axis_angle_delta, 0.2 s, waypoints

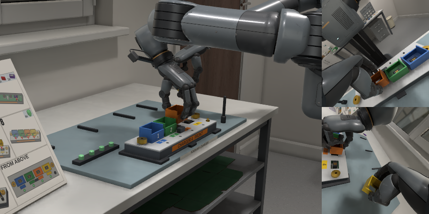R 561 -179 119, 0 2 -100, 77 64 1, 33, tips 16 22 123, 26 71 125, 6 72 124, -14 43 57. L 484 25 87, 0 0 -100, 100 -4 0, 33, tips 17 -21 123, 26 -71 125, 6 -71 125, -13 -42 57. Base. Camera -139 1297 476, 45 -85 -26, -88 -48 4

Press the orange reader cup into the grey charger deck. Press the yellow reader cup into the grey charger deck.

right position: 0.1 -0.1 0.0; rotation: -0.77 -0.59 -0.22 0.5; gripper: 1.9; thumb: 0.4 3.1 -1.0; index: -0.1 -1.7 -0.4; middle: 0.0 -1.6 -0.5; ring: 0.0 0.0 0.0
left position: -0.2 -0.1 -0.7; gripper: 1.8; thumb: 0.4 -3.2 -1.0; index: -0.1 1.8 -0.5; middle: 0.0 1.5 -0.5; ring: 0.0 0.1 0.1
base: 0.0 0.0 0.0
